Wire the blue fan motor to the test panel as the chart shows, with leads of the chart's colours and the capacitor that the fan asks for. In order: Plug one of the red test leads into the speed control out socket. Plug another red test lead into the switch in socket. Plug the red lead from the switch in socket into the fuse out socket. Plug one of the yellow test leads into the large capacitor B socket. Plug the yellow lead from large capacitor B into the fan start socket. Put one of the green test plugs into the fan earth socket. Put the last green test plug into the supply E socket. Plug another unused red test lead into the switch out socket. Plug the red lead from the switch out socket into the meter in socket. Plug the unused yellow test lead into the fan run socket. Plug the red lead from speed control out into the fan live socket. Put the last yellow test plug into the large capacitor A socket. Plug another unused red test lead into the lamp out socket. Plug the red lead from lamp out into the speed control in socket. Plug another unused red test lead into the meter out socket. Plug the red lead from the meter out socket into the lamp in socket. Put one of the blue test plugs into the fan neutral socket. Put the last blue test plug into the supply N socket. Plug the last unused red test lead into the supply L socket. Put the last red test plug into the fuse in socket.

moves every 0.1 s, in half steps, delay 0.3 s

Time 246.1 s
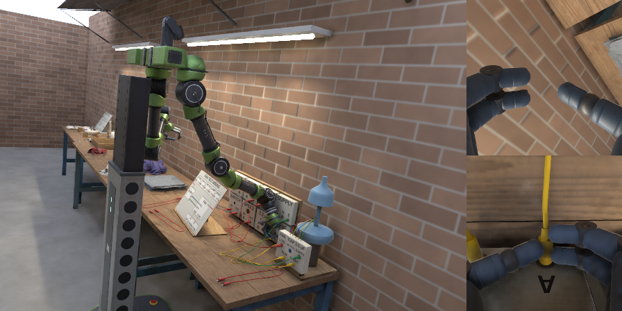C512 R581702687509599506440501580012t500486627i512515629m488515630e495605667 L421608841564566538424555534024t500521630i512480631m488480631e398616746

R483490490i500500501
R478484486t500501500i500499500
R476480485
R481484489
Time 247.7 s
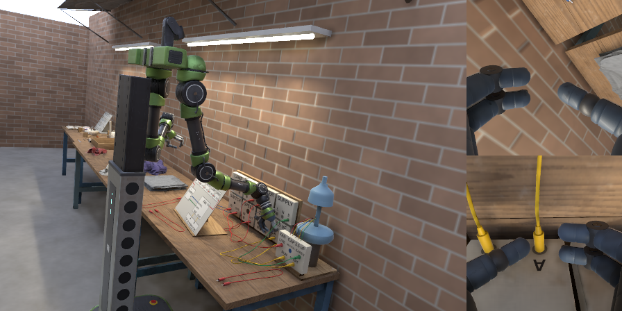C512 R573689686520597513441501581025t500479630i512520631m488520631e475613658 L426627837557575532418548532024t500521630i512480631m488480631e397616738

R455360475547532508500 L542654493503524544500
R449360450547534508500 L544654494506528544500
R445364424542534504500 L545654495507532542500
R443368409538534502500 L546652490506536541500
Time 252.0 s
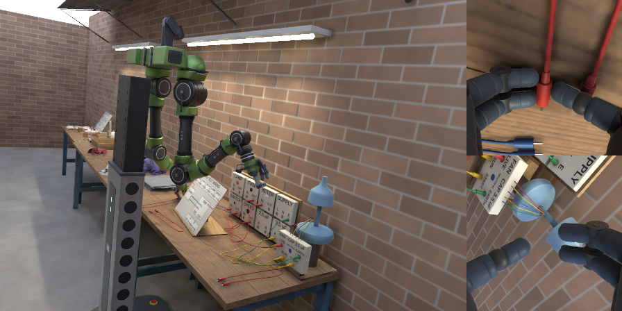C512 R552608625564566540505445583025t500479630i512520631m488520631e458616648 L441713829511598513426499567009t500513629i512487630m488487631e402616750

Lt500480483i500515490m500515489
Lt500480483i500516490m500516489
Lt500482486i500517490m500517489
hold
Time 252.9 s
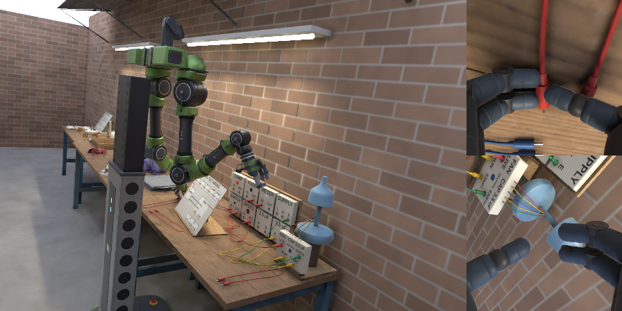C512 R552608625564566540505445583025t500479630i512520631m488520631e458616648 L441713829511598513426500567003t500509625i512489629m488489630e402616750

L505448503506498494500t500488493i500512494m500512493
L514422504513496489500
L531394510518496485500
L547376515521496485500
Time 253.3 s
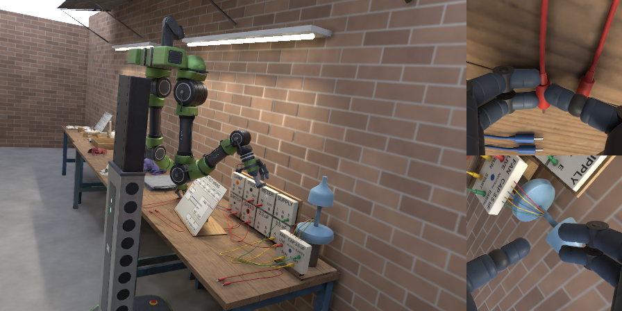C512 R552608625564566540505445583025t500479630i512520631m488520631e458616648 L441709829512598514426500567003t500509625i512489630m488489630e401616748

L566370522519496484500t500486490i500514491m500515491
L579372527518494483500t500484488i500516490m500516490
L591380527513496482500t500482486i500517489m500518488
L598386527509496485500
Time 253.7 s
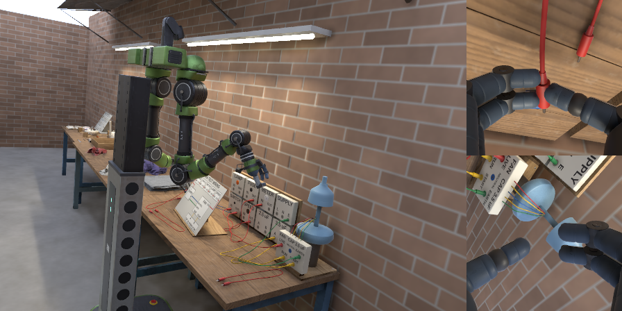C512 R552608625564566540505445583025t500479630i512520631m488520631e458616648 L448690831519595525424499565003t500509626i512489630m488489630e397616742

L604390514507498485500t500483488i500516490m500517489
L609394498504498486500t500486491i500514492m500514492
L608402472500500488500t500488492i500512493m500513492
L607410448497502489500
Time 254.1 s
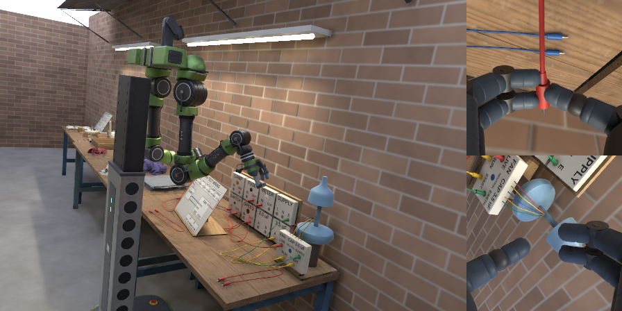C512 R552608625564566540505445583025t500479630i512520631m488520631e458616648 L464671836527591532422501563002t500509626i512489630m488489630e401616747

L600424420494506491500
L592438399491510495500t500486491i500513492m500514492
L584452385490514496500t500485489i500515491m500516490
L577464374489518498500t500483487i500517490m500517489
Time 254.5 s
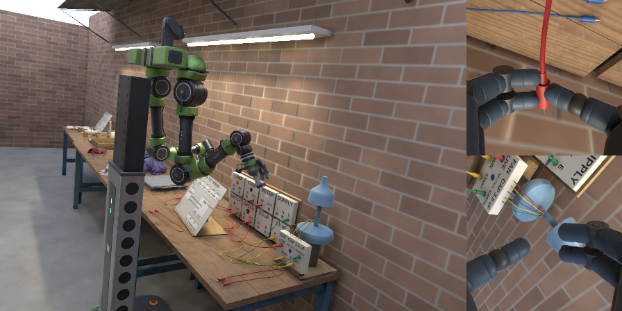C512 R552608625564566540505445583025t500479630i512520631m488520631e458616648 L482656829533589531423506563003t500509626i512489630m488489630e408615751

L573474369490520501500t500482486i500517489m500518488
L569484364489524503500
L564496361490528505500
L560506359491530506500
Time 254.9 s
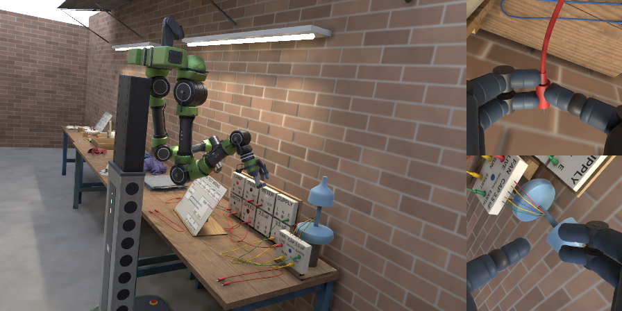C512 R552608625564566540505445583025t500479630i512520631m488520631e457616648 L495649812536590525428510568002t500509626i512489630m488489630e410615750

L558518359494532510500
L560526363494532513500
L561542369495530520500
L563554381494528525500
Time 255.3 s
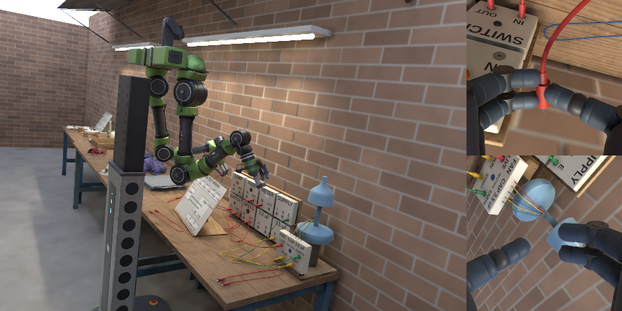C512 R552608625564566540505445583025t500479630i512520631m488520631e457616648 L507649786535593514440511579002t500509626i512489630m488489630e415614747

L555566407496522530500
L541572433496516533500
L523564462498510529500
L511550481500506523500
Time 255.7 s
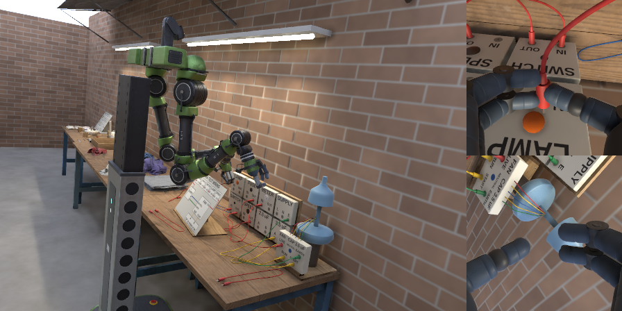C512 R552608625564566540505445583025t500479630i512520631m488520631e457616648 L517658766524597507452506588002t500509626i512489630m488489630e426612744

L501528494501502514500
L498512499t500483487m500517489
L497502501499500502500t500486491i500514492m500514492
L497500501t500488492i500512493m500513492
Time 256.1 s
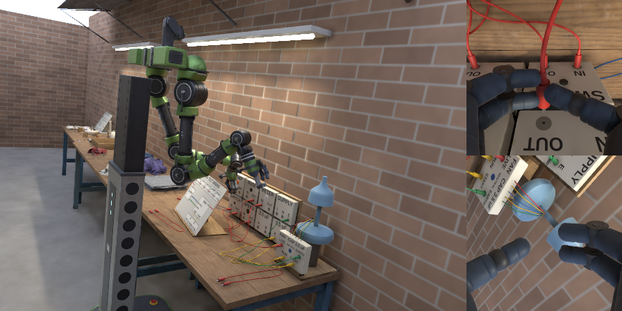C512 R552608625564566540505445583025t500479630i512520631m488520631e457616648 L521667760510599506456499590002t500509626i512489630m488489630e436608743

hold
hold
hold
hold
L496498502
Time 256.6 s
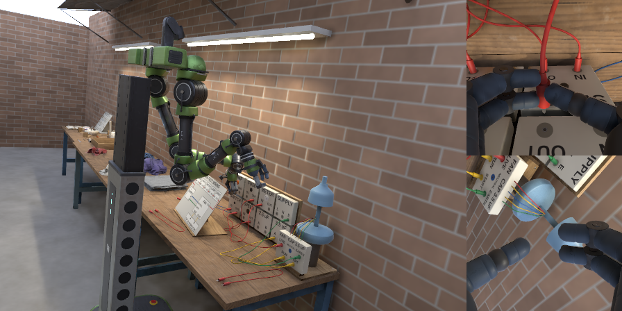C512 R552608625564566540505445583025t500479630i512520631m488520631e457616648 L520668760509599506456499590003t500509626i512489630m488489630e437607743

hold
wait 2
L505498508499500502500
L513496513498502503500
L522496518497502505500
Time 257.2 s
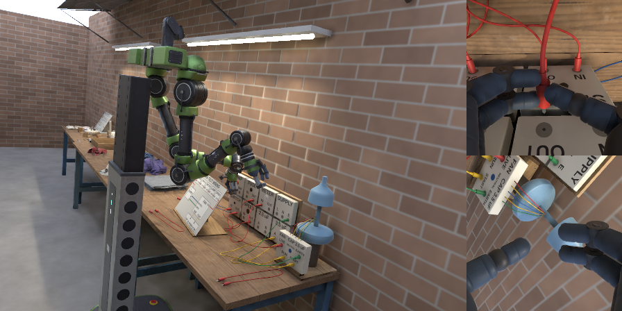C512 R552608625564566540505445583025t500479630i512520631m488520631e457616648 L520668761509599506456499590003t500509626i512489630m488489630e437608743

L522496518497502505500
L518498516
L516496512
L511498509
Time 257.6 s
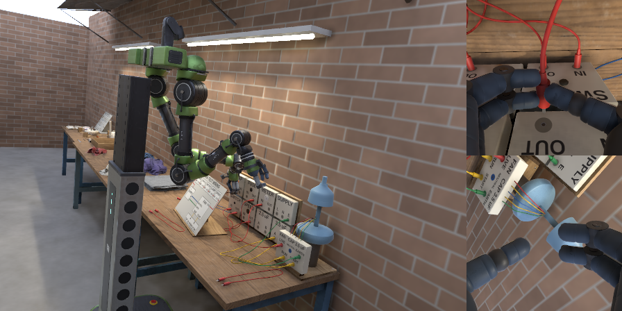C512 R552608625564566540505445583025t500479630i512520631m488520631e457616648 L523667763506600504457499590003t500509626i512489630m488489630e441605744

L511496509
L509498508
L511500509
L513500510501500498500
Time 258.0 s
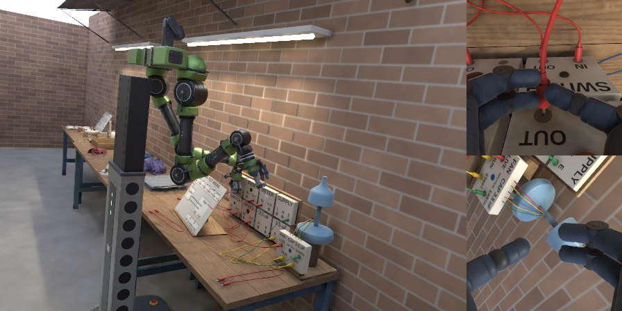C512 R552608625564566540505445583025t500479630i512520631m488520631e457616648 L526667765506600504457499590003t500509626i512489630m488489630e444604745

L516498512502500497500
L518498516503500495500t500485490i500514491m500515491
L520498517503500495500t500484488i500516490m500517489
L517498515t500482486i500518489m500518488
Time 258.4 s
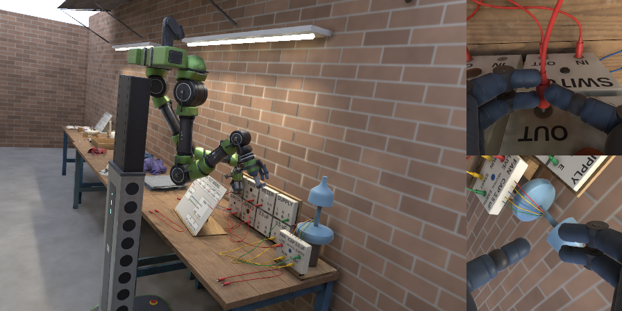C512 R552608624564566540505445583025t500479630i512520631m488520631e457616648 L528667766506600504457499590003t500509626i512489630m488489630e446603745

hold
hold
hold
L513498513500498496500
